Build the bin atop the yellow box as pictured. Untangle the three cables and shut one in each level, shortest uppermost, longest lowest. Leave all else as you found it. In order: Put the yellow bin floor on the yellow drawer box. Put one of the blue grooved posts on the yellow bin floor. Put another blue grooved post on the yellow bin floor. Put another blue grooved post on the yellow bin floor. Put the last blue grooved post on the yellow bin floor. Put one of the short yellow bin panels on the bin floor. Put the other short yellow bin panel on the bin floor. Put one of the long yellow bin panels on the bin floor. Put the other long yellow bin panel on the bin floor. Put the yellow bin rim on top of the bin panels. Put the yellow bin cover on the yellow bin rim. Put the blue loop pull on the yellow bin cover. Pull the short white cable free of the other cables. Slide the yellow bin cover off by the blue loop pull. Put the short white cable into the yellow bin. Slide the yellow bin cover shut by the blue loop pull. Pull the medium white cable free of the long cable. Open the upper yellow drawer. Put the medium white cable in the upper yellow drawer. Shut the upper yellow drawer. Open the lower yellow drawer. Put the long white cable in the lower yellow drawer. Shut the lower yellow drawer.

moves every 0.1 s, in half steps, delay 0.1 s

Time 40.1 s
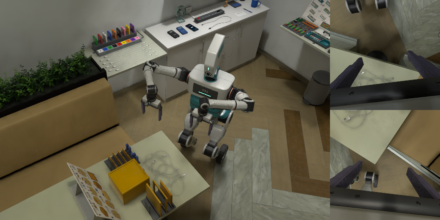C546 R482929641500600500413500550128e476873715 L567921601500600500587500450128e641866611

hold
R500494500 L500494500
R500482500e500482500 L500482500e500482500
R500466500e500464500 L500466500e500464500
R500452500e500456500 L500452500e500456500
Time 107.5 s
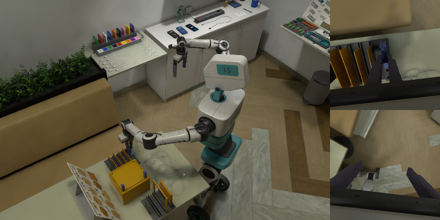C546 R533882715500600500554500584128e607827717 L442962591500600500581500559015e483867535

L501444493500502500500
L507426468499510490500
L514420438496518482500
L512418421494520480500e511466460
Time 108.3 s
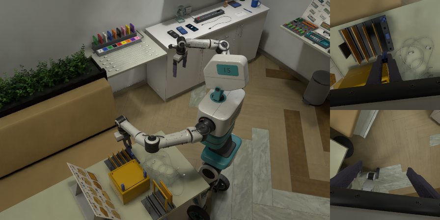C546 R533882715500600500554500584128e607827717 L444935570513599496589490545015e487856520

L462450402497498506500e521486459
L451462402499492513500
L442470402501486516500
L438482404503484517500
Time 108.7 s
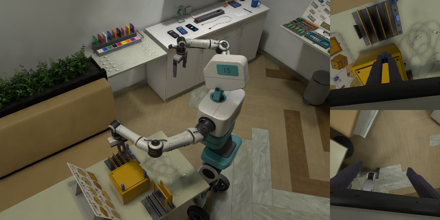C546 R533883715500600500555500584128e607827717 L437924549511599495589493546015e492854511

L437490405503484517500
L448500414503486511500
L464508429504488504500
L480516457
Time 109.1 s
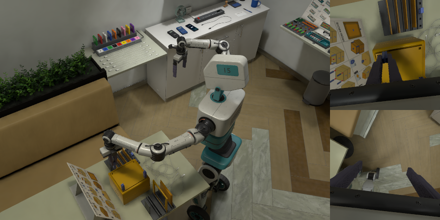C546 R533882715500600500554500584128e607827717 L424921529501600499583500556015e495855506

L493516487
L499510501499500501500
hold
L500502500
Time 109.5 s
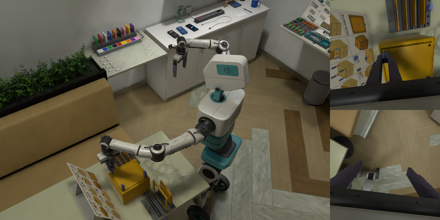C546 R533882715500600500554500584128e607827717 L421924523500600500581500558015e495856507

hold
hold
L500504500
L500508500
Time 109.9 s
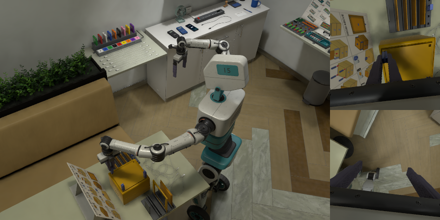C546 R533882715500600500554500584128e607827717 L421924523500600500581500558015e495856506

L500512500
L500512500
L501514499
L501512499
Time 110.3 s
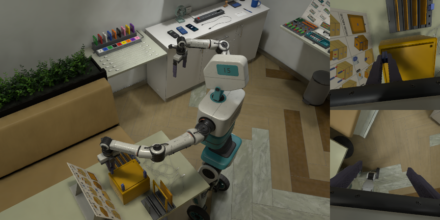C546 R533882715500600500554500584128e607827717 L421927523500600500581500558015e495857506

L500508500
hold
hold
L500508500
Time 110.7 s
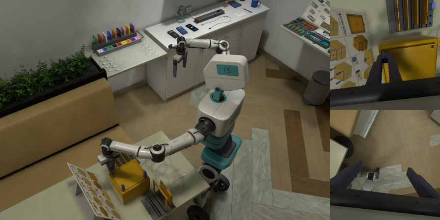C546 R533882715500600500554500584128e607827717 L422928523500600500581500558015e495857506

L500514500
L500522500
L500530500
L500536500
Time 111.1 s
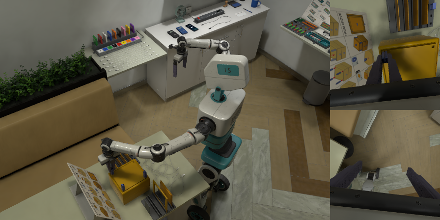C546 R533882715500600500554500584128e607827717 L422929523499600500581501558015e495858506

L501542499
L501544499
hold
hold
L501522499
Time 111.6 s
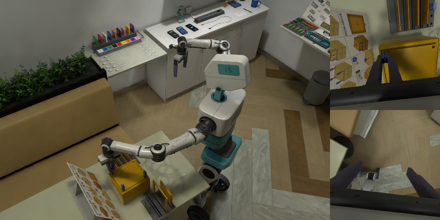C546 R534882715499600500554501584128e607827717 L421929523499600499581501558015e494858507

L501504499500500497519
L501500499
hold
hold
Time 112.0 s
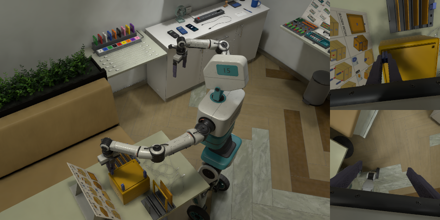C546 R533882715500600500555500584128e607827717 L422929523500600499581500558033e495858506

L500498503
hold
L499494501
L500468500
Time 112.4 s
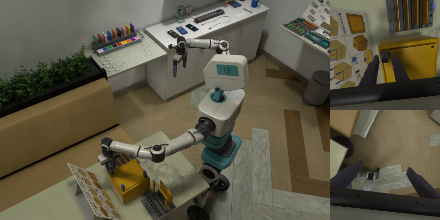C546 R533882715500600500554500584128e607827717 L422928523500600499581500558034e495858506

L503444511501502501500e501476499
L513450547504508501500
L521472584507514501500
L517502602507508504500
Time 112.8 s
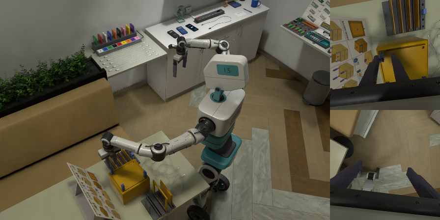C546 R533882715500600500554500584128e607827717 L424919533499600502584500554034e495854506

L511526605506498506500
L507548598503490506500
L505560593501486504500
L508564591500488503500
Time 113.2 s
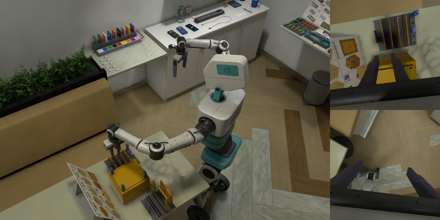C546 R533882715500600500554500584128e607827717 L426927554495600504581502558034e492856511

L511562591499490501500
L518558592e473506555
L524552592499496499500
L528546593499500496500
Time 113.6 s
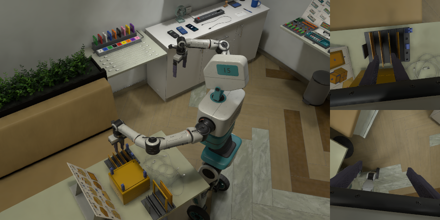C546 R533883715500600500554500584128e607827717 L429940574494600502578503562034e487858522

L531544596497504494500
L532540598497506494500
L534534591499506493500
L522520557
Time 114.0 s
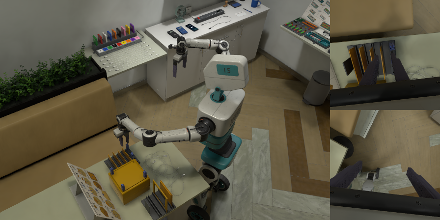C546 R533882715500600500554500584128e607827717 L437949595500600500580500559034e483862539

hold
hold
L499500499500502500500
hold
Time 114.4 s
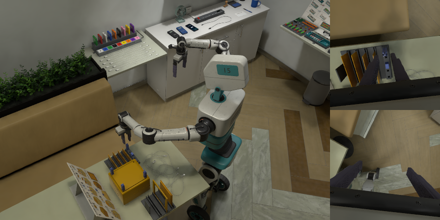C546 R533882715500600500554500584128e607827717 L438950597500600500581500559034e482862540

hold
L500520500
L500540500
L500550500
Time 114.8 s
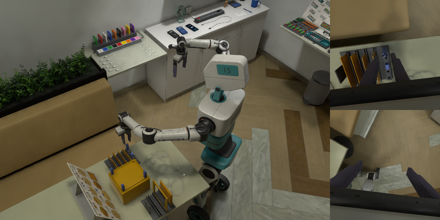C546 R533882715500600500554500584128e607827717 L438953598500600500581500559034e482863541

L500548503
L501536501
L500522500
hold
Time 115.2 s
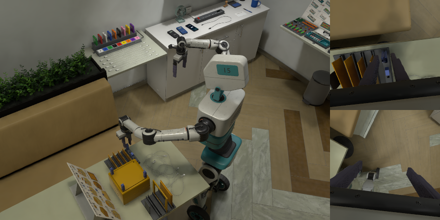C546 R533882715500600500554500584128e607827717 L438962598500600500581500559034e482868543

L500502500
L500500500500500500466
hold
hold
hold
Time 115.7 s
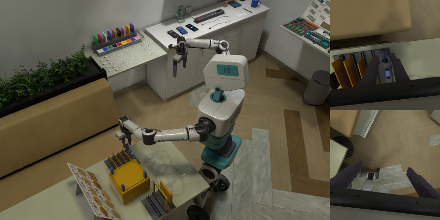C546 R533882715500600500554500584128e607827717 L437962598500600500581500559028e482868544

hold
hold
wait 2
L501472499
L503440492
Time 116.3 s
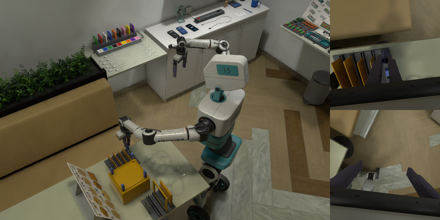C546 R533882715500600500554500584128e607827717 L437962598500600500581500559015e482868544

L511418466
L521410436
L526410418e524454403
L529414412e530460408
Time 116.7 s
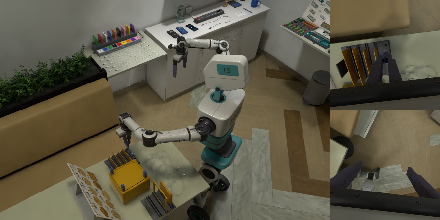C546 R533883715500600500554500584128e607827717 L440946591499600500581501559015e484860532

L530420408e537470410
L533428403
L536442394
L536458388
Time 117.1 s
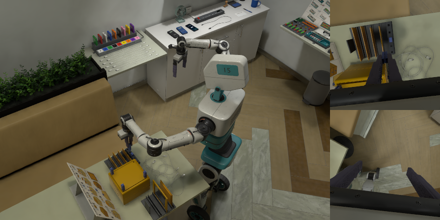C546 R533882715500600500554500584128e607827717 L446929571499600500581500559015e492854511

L533474394
L530488408
L519504445
L506512480
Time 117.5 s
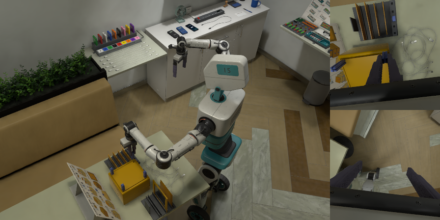C546 R533882715500600500554500584128e607827717 L453922549500600500581500559015e505857494

L500512497
hold
hold
hold
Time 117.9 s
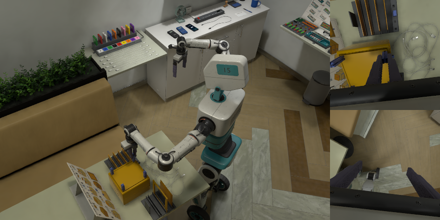C546 R533883715500600500554500584128e607827717 L454924547500600500581500559015e506858493

L500504500
L497510500
L497512500
L500512500501502501500
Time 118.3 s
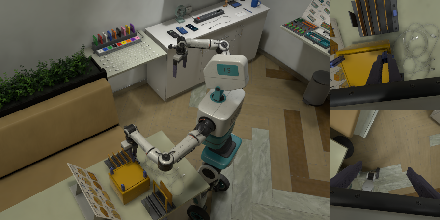C546 R533882715500600500554500584128e607827717 L454925547500600500581500559015e506858493

L501512501
L500512500
L500508500
hold
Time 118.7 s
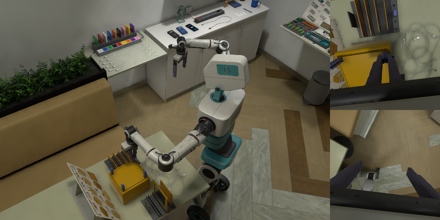C546 R533882715500600500554500584128e607827717 L454928547500600500581500558015e506859492

hold
hold
L500508500
L500516500
L500522500
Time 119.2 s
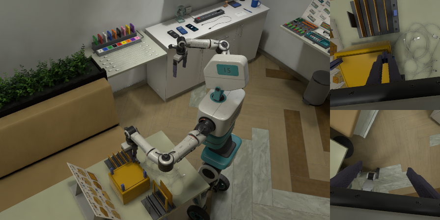C546 R533882715500600500554500584128e607827717 L454928547499600500581500558015e506859492

L499530499
L500536497
L501542499
L501544499
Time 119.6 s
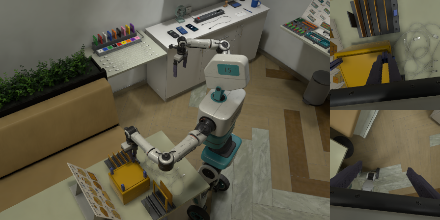C546 R534882715499600500554500584128e607827717 L454929547499600500581501558015e506859493

hold
hold
L500522497
L500504497500500497519
L501500499
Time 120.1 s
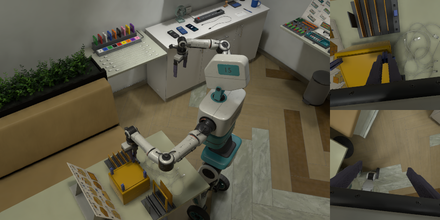C546 R533883715500600500555500584128e607827717 L454929547499600500582501558015e506859492

L501498499
hold
hold
hold
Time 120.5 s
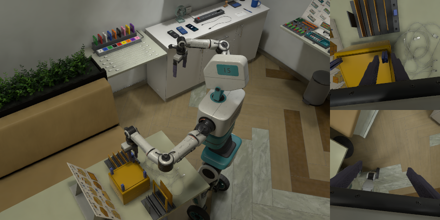C546 R533882715500600500555500584128e607827717 L454928547500600500582500558034e506859492

L499494501
L497464506
L493436516500500500490
L476452552e463470542
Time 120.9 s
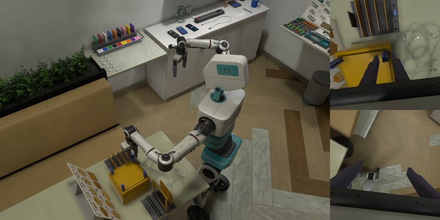C546 R533882715500600500554500584128e607827717 L454925547500600500581500558034e506859493

L459490586e443470568
L453538592e442480578
L463578579500498500500e452502570
L469600565e459516566
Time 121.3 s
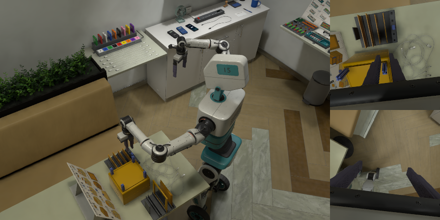C546 R533882715500600500554500584128e607827717 L447922562500600500582500558024e496853505

L473610555
L474616548
L479610541
L489570525
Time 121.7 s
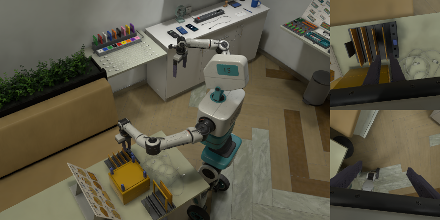C546 R533882715500600500554500584128e607827717 L440945575501600499581500559024e487858520

hold
L499502499
hold
L500504500
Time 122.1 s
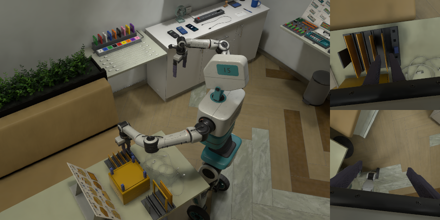C546 R533882715500600500554500584128e607827717 L439953578500600500581500559024e486862524

L499518501
L497534503
L499544501
L501544501
